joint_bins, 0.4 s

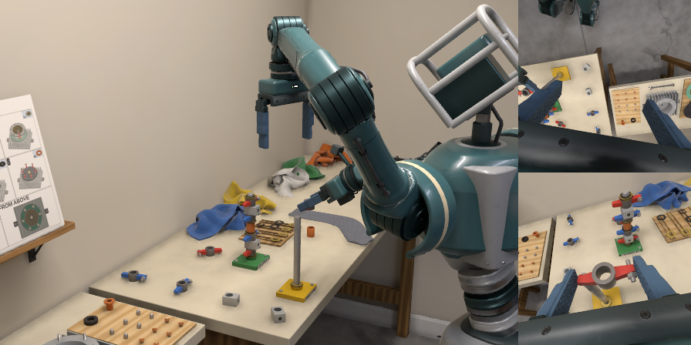R joints 71 16 -76 122 24 -91 -109, 458 55 1066, 77 31 -56, 37 -93 -1, 75. L joints 10 138 24 105 -33 103 -151, 286 303 1308, 0 0 -100, 0 100 0, 110. Torso joints 421. Base. Camera -616 1155 1605, 72 -63 -29, -65 -76 0

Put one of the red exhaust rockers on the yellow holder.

127 122 124 137 125 115 136 161 128 128 128 128 128 128 128 255 128 128 128 128
